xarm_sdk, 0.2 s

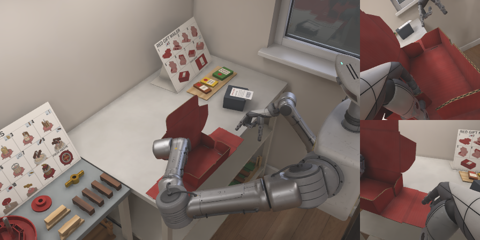R 480 -255 73, 2 50 -87, 100 -4 0, 70, tips 9 -8 134, 16 111 135, 7 47 80, -11 43 71. L 621 83 33, -6 -1 -100, -20 98 1, 0, tips 18 -40 122, 20 -55 123, 7 -50 65, -11 -47 60. Base. Camera -31 1006 1257, 45 -62 -64, -81 -59 1
right.set_servo_cartesian([480.2, -254.7, 73.4, 179.9, -29.9, 87.9])
right.set_gripper_position(576)
right.move_thumb(9.1, -7.7, 133.6)
right.move_index(16.1, 110.8, 134.7)
right.move_middle(6.6, 46.8, 80.1)
right.move_ring(-11.2, 43.5, 70.8)
left.set_servo_cartesian([620.8, 83.2, 32.9, 179.6, -3.7, -168.6])
left.set_gripper_position(0)
left.move_thumb(17.9, -40.0, 122.3)
left.move_index(20.2, -55.2, 122.7)
left.move_middle(7.2, -49.8, 65.0)
left.move_ring(-11.1, -46.9, 60.4)
base.move(0.0, 0.0, 0.0)

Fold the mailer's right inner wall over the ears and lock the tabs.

right.set_servo_cartesian([473.3, -283.6, 44.6, 180.1, -47.1, 88.0])
right.set_gripper_position(508)
right.move_thumb(9.9, -2.9, 133.1)
right.move_index(16.0, 103.6, 135.2)
right.move_middle(6.6, 46.8, 80.2)
right.move_ring(-11.2, 43.5, 70.6)
left.set_servo_cartesian([620.3, 84.8, 21.5, 179.6, -4.9, -168.5])
left.set_gripper_position(1)
left.move_thumb(19.2, -53.7, 117.4)
left.move_index(21.7, -46.3, 118.0)
left.move_middle(7.1, -48.7, 67.1)
left.move_ring(-11.1, -47.0, 60.4)
